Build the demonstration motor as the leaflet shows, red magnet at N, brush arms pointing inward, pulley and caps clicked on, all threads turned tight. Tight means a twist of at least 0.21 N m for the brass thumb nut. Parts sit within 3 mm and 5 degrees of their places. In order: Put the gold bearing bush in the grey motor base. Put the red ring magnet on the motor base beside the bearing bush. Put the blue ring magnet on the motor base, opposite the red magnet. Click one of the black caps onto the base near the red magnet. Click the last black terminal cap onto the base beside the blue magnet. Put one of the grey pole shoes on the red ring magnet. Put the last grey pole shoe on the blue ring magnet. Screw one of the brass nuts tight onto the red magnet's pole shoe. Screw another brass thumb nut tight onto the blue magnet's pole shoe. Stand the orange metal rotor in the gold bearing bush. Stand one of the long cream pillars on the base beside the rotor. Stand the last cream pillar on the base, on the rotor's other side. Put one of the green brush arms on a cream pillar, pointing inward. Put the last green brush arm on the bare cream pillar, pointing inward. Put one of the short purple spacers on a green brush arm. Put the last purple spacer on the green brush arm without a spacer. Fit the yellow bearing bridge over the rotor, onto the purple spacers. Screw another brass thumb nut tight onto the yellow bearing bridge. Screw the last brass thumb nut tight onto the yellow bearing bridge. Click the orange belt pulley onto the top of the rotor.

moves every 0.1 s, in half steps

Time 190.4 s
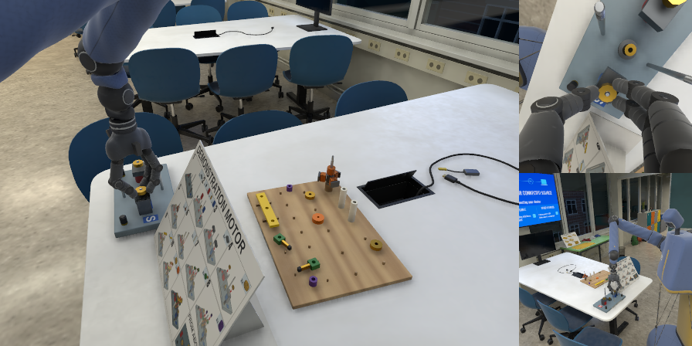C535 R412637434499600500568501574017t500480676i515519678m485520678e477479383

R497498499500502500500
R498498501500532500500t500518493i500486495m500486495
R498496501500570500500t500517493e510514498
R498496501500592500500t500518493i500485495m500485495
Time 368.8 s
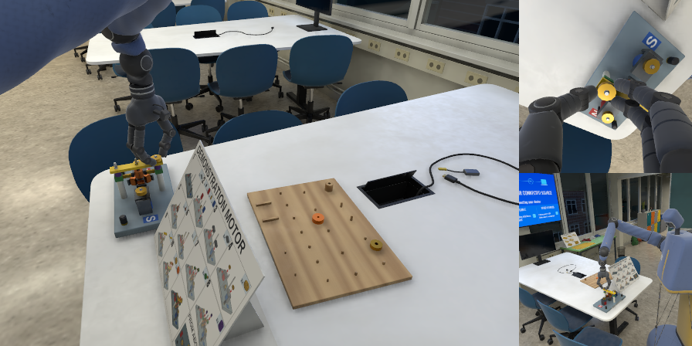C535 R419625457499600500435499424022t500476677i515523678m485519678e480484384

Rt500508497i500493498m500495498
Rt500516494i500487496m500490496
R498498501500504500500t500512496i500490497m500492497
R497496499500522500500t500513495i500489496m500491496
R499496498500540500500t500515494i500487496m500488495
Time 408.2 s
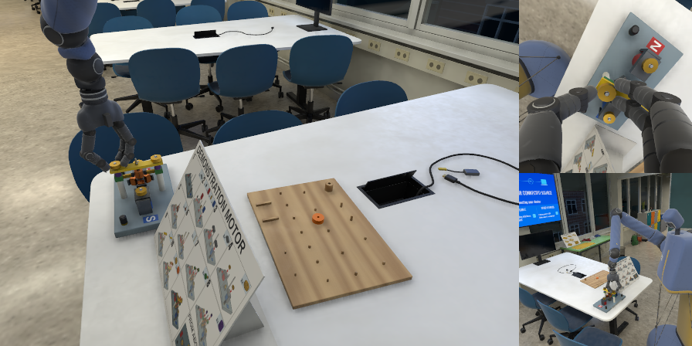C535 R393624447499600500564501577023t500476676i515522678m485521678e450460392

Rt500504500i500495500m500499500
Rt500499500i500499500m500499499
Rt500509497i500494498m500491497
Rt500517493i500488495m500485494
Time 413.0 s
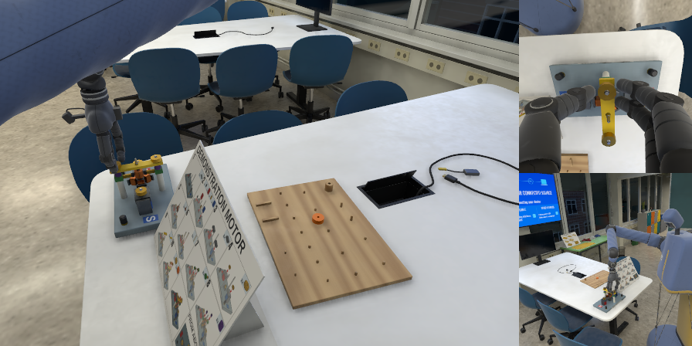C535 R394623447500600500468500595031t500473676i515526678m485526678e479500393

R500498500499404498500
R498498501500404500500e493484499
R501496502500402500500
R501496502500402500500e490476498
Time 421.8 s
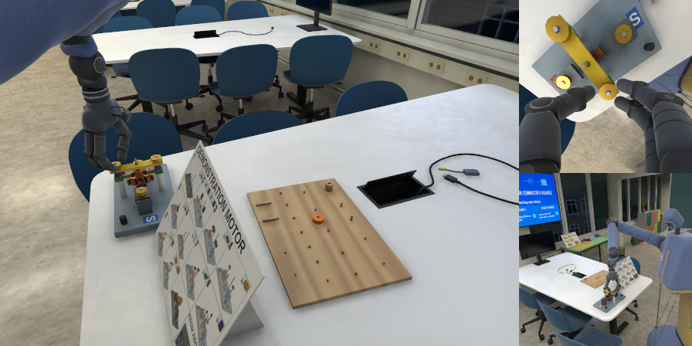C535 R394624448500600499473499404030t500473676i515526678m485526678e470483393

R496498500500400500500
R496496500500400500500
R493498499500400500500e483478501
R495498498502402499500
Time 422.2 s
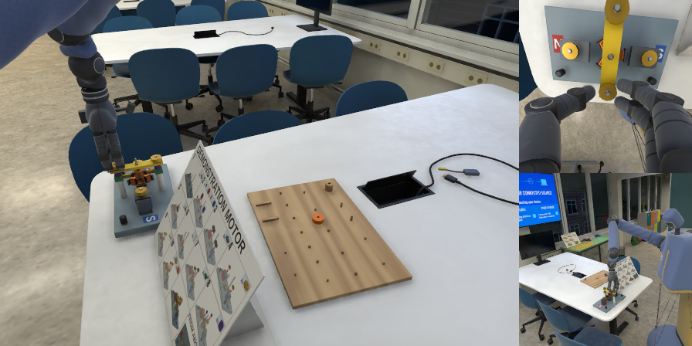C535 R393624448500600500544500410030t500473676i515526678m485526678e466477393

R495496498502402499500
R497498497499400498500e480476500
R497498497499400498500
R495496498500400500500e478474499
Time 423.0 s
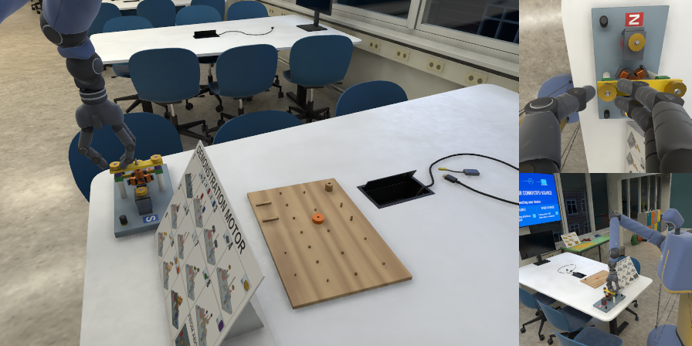C535 R393624447500600500595500532030t500473676i515526678m485526678e456466393

R499500498502404499500t500503500i500496500m500497500
R498502496500416500500t500507500i500494500m500494500
R501500497500436500500t500506499i500496499m500496499e484488499
R500498500500464500500t500501500i500498500m500498500
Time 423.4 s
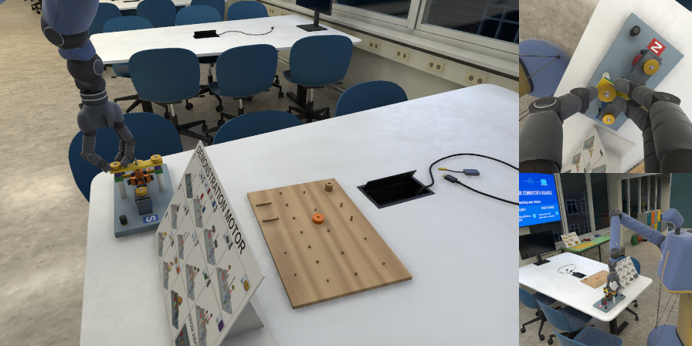C535 R393624447499600500564500577022t500477676i515521677m485522677e451461393

Rt500499500i500496500m500501500
R499498498500498500500
Ri500496500
Rt500507498i500496499m500495499
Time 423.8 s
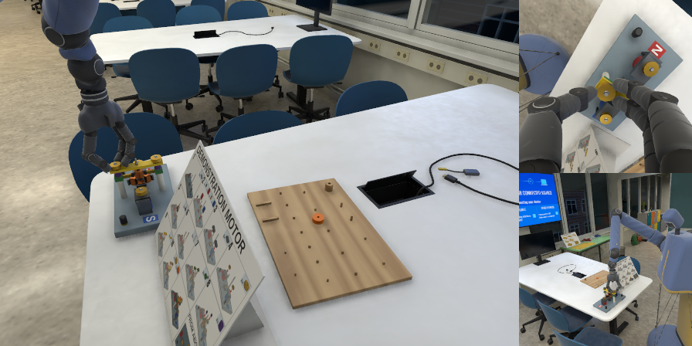C535 R393624447499600500562500579023t500476676i515520678m485523678e451461392

Rt500516494i500490496m500488496
R497498499500506500500t500524490i500483493m500483494
R497498499500530500500t500520491i500484493m500487495
R497498499500556500500t500519493i500485495m500487496
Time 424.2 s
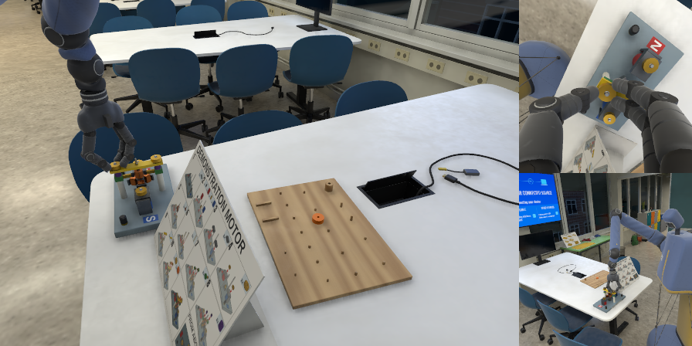C535 R393624447499600500572501569018t500479675i515519677m485520677e451462392

R499498498500572500500t500521492i500483494m500485495
R498498496500574500500t500523490i500481493m500483494e519520502
R497498499500574500500t500524489i500481492m500482493
R497498499499574498500
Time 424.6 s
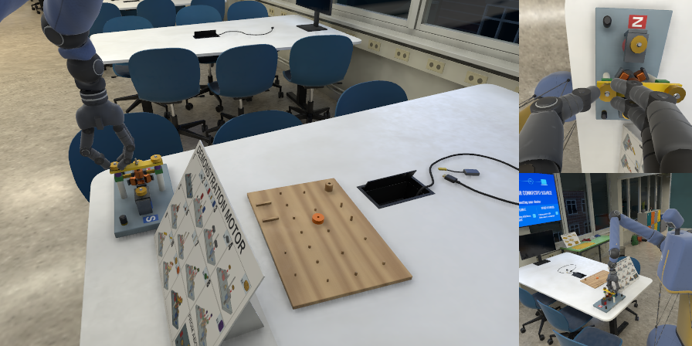C535 R393624447499600500597501523015t500481675i515517677m485519677e456465393

R498500496500574500500m500482493
R498500496500568500500
R498500496500546500500e508514503
hold
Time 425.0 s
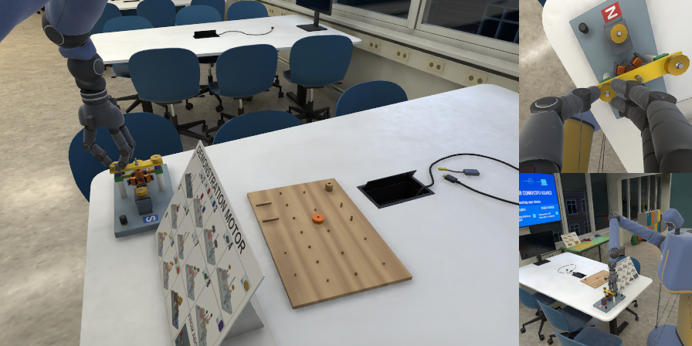C535 R393624448499600500599501486014t500481675i515516677m485519677e459469393

R497500495499504498500
hold
R497502495499506498500t500521491m500480492
R497502495499524498500
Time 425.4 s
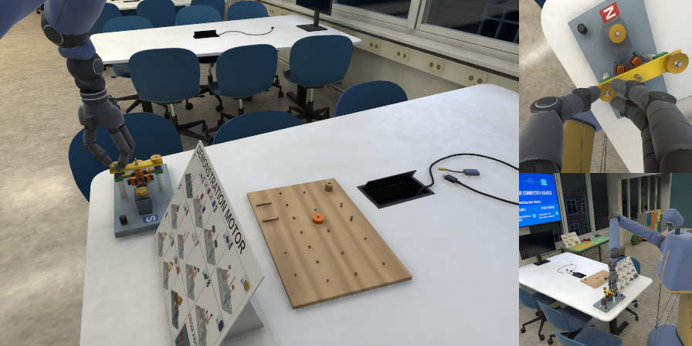C535 R393624448500600501598501482014t500481675i515516677m485519677e459469393

R497502495497542499500
R498502496498552501500
R498504496498552501500
R496504495500534500500
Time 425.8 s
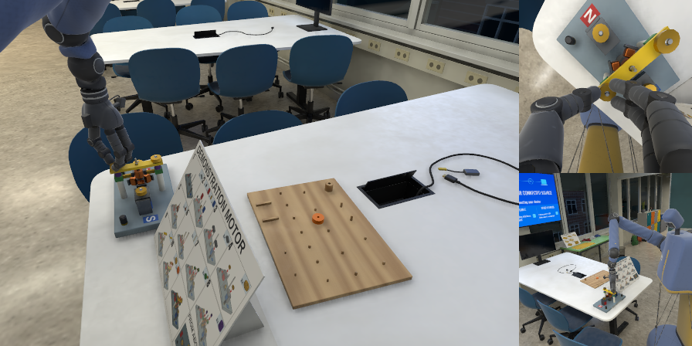C535 R393624448499600500587501451012t500482674i515514676m485520678e462472392

Rt500519492i500487495m500481492
R495506494t500513495i500491496m500482493
R493508494497502499500t500509497i500490496m500486495
hold
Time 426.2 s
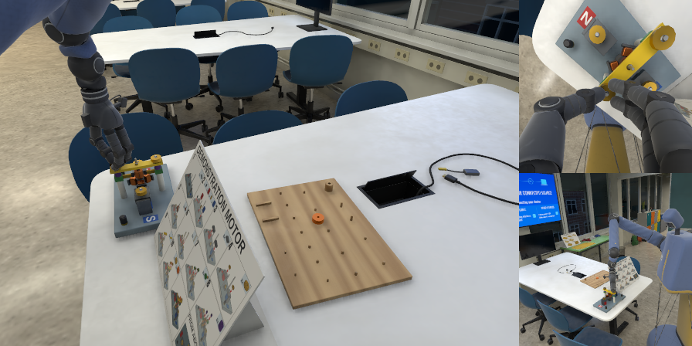C535 R393623448499600501585501448005t500488672i515513676m485519677e463472392

Rt500510497m500485495
Rt500504499i500495498m500490497
Rt500493502i500505500m500499499
Rt500485504i500512501m500506500
Rt500483505i500513502m500506500
Rt500481506i500513503m500506501
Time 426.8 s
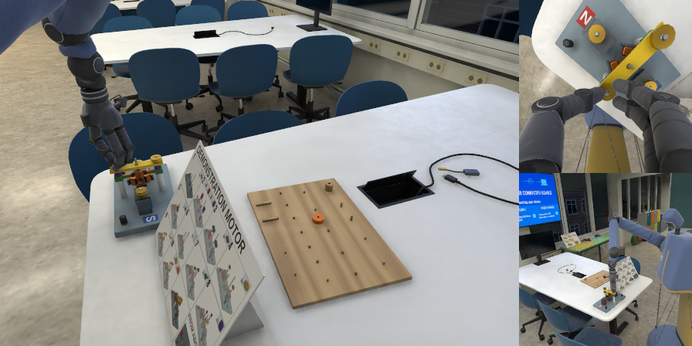C535 R393623448499600501585501448014t500486672i515522677m485524678e462472392

R494508496t500479506i500506501
Rt500481505i500501500m500501500
Rt500498501
Rt500505499
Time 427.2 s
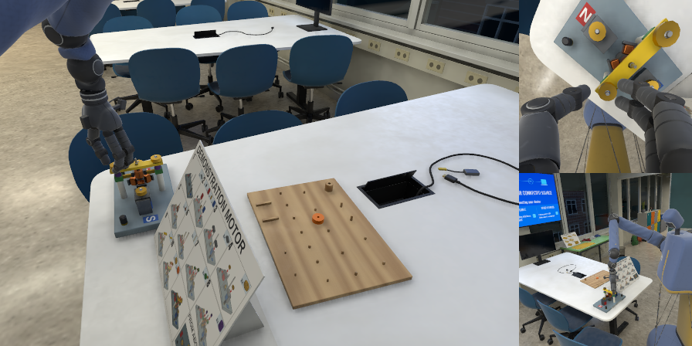C535 R393625447499600500585500448039t500465678i515527678m485526678e462473393

Rt500507499i500499500
hold
hold
hold
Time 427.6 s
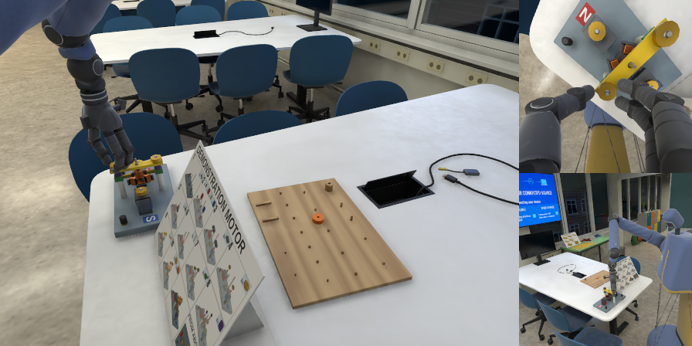C535 R393624447499600500585501448032t500472677i515526678m485526678e462473393

R498494501499466498500e487488501
R498492501499432498500
R496492500500416500500e479474498
R495496498500416500500
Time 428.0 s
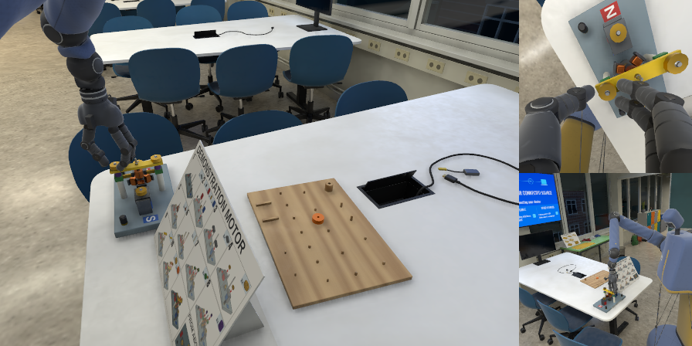C535 R393624448500600500600500492032t500472677i515526678m485526678e458469393

R498498496502418499500
R498500496500416500500
R499500498500416500500e480480500
R499500498500418500500t500505499i500496500m500496500
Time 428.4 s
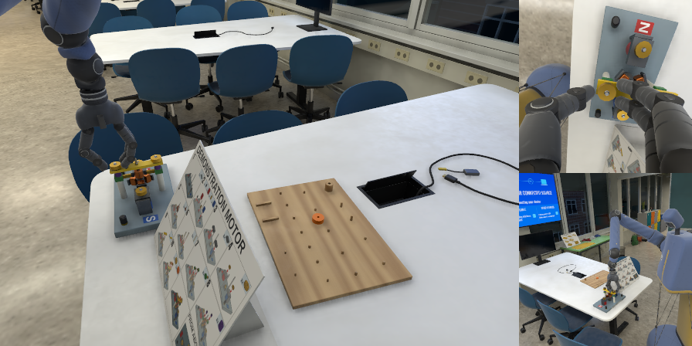C535 R393624447499600500586501551032t500472677i515526678m485526678e454464393

R498500496500430500500t500506499i500490500m500490500
R501502497500446500500t500506500i500494500
R500500500500470500500t500505500i500495500m500495500
Rt500501500i500499500m500499500
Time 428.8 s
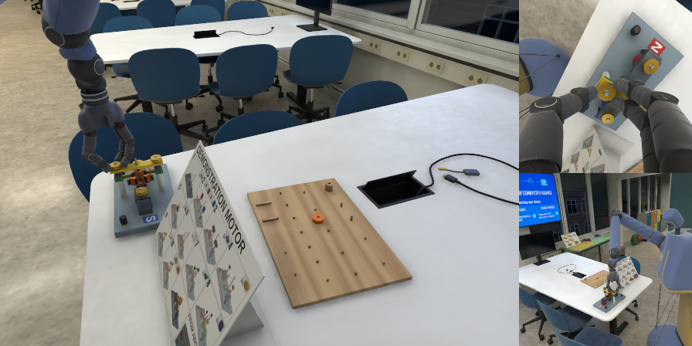C535 R393624447499600500565501576020t500477677i515520678m485519678e452461393

R497500499t500510496i500492497m500493497
Rt500520491i500484494m500485494
Rt500526487i500479491m500480491
R497498499i500480492m500481492
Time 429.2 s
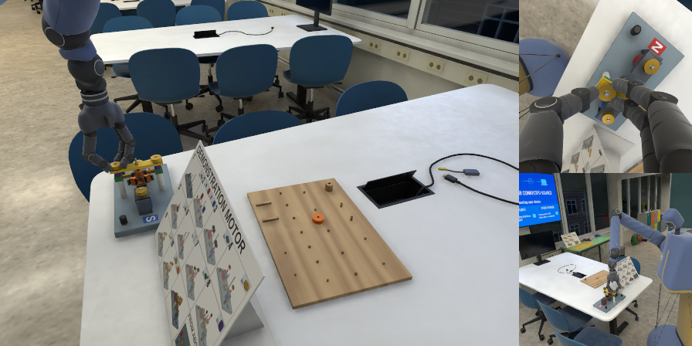C535 R393625447499600500565501576017t500479676i515519677m485518677e452462393

R497498499502502499500i500480492
R497496499502520499500t500525489m500481493
R497496499500540500500
R497496499498550501500e512514501
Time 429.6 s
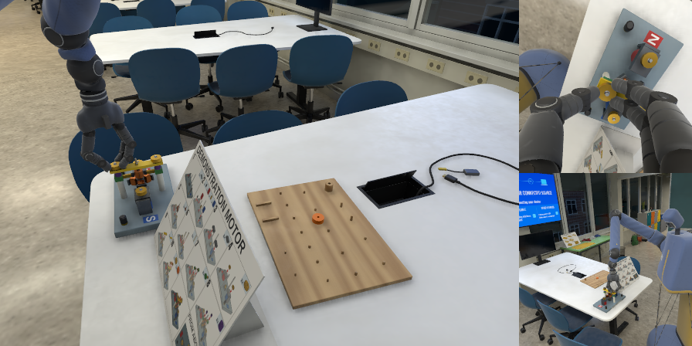C535 R393625447499600500579500562015t500480675i515518677m485518677e453463393

R497498499500548500500t500521490i500482493m500483493
R499498498500532500500t500524489i500481492m500480492
Ri500483493
R500498496499504498500
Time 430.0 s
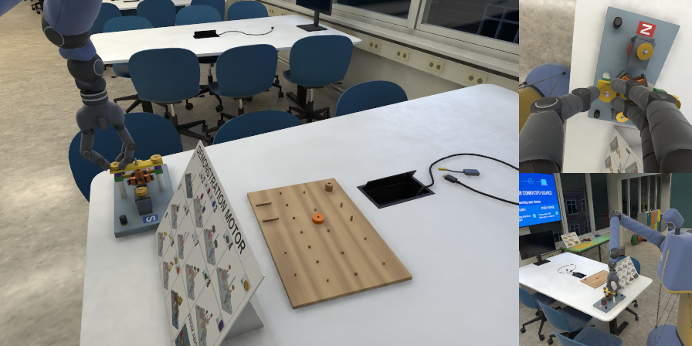C535 R393624447499600500588501547015t500480675i515516677m485519678e454464393

Rt500523489
hold
Rt500518493i500487495m500484494
Rt500506498i500496498m500494498
Rt500499500i500501500m500501500
Rt500498500i500502500m500502500
